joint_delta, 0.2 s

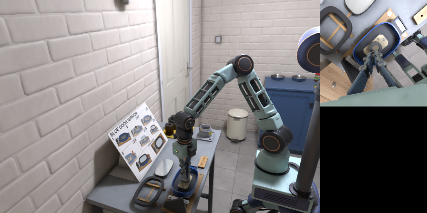R joints 22 29 65 116 147 -56 85, 384 209 904, -1 -1 -100, -42 -91 1, 7. Torso joints 276. Base. Camera 107 967 1601, 42 -82 -40, -90 -43 -6

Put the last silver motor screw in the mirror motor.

R447518473487487510548493
